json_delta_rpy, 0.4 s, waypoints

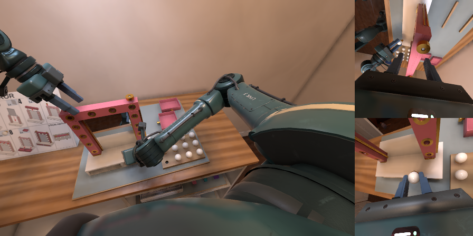R 442 -83 118, 65 11 -75, -7 -98 -20, 27. L 569 17 326, -13 -39 -91, 94 -34 2, 54. Base. Head -35 44. Camera 97 -48 604, 59 -41 -70, -57 -82 0

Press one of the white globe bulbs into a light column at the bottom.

{"right": {"position": {"x": 40.2, "y": 96.5, "z": -16.0}, "rotation": {"roll": -7.8, "pitch": -30.1, "yaw": 4.2}, "grip": 0.00}, "left": {"position": {"x": 2.9, "y": -3.2, "z": -27.8}, "rotation": {"roll": -0.6, "pitch": 1.2, "yaw": 1.2}, "grip": 0.14}, "base": {"forward": -0.1, "left": 0.1, "turn_left": 0.0}}
